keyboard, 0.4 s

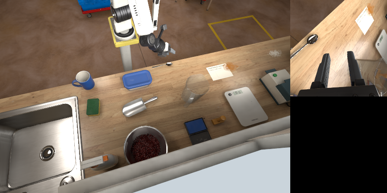R 149 594 537, 68 68 25, 72 -60 -34, 30. Camera 768, 2 91 41, 100 -2 0

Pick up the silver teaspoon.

> a13 f32 w6 i23 e25 j4
